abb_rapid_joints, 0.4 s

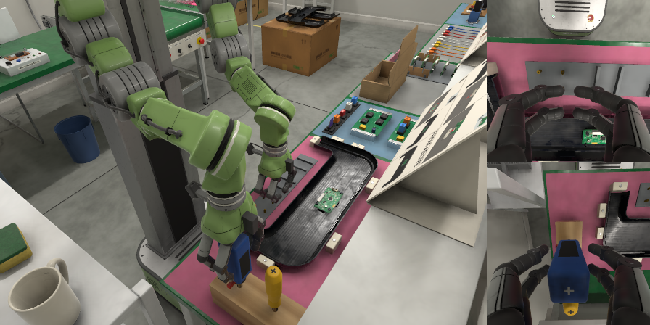R joints 14 1 52 50 133 130 29, 533 -307 956, -1 0 -100, -1 100 0, 60, tips 18 -38 147, 18 38 147, -18 38 147, -18 -38 147. L joints -32 4 16 70 144 110 86, 431 -16 816, 1 0 -100, -1 100 0, 12, tips 18 14 130, 18 -14 131, -18 -14 131, -18 14 131. Torso joints 828. Base. Camera 798 -567 1477, -50 58 -64, 79 61 -7
T_ROB_R: MoveAbsJ [13.5,1.4,51.7,50.0,133.0,130.1,29.0], vmax, fine, tool0;
T_ROB_R: g_MoveTo 59.8;
T_ROB_R: Set_thumb [18.4,-38.1,146.6];
T_ROB_R: Set_index [18.4,37.7,146.7];
T_ROB_R: Set_middle [-18.4,37.7,146.7];
T_ROB_R: Set_ring [-18.4,-37.7,146.7];
T_ROB_L: MoveAbsJ [-31.6,3.9,16.2,70.5,144.1,109.9,86.5], vmax, fine, tool0;
T_ROB_L: g_MoveTo 12.4;
T_ROB_L: Set_thumb [18.4,14.2,130.4];
T_ROB_L: Set_index [18.4,-14.2,130.8];
T_ROB_L: Set_middle [-18.4,-13.8,130.8];
T_ROB_L: Set_ring [-18.4,14.2,131.0];
Set_torso [828.4];
Set_base [0.0,0.0,0.0];

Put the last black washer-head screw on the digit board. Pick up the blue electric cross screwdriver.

T_ROB_R: MoveAbsJ [13.5,2.3,46.4,50.9,137.0,123.7,32.9], vmax, fine, tool0;
T_ROB_R: g_MoveTo 60.2;
T_ROB_R: Set_thumb [18.4,-38.2,146.6];
T_ROB_R: Set_index [18.4,37.6,146.8];
T_ROB_R: Set_middle [-18.4,37.6,146.8];
T_ROB_R: Set_ring [-18.4,-37.6,146.8];
T_ROB_L: MoveAbsJ [-34.4,3.1,14.5,70.4,146.0,106.6,90.9], vmax, fine, tool0;
T_ROB_L: g_MoveTo 12.2;
T_ROB_L: Set_thumb [18.4,13.4,130.5];
T_ROB_L: Set_index [18.4,-13.6,130.8];
T_ROB_L: Set_middle [-18.4,-13.3,130.7];
T_ROB_L: Set_ring [-18.4,14.3,131.0];
Set_base [0.1,0.0,0.0];
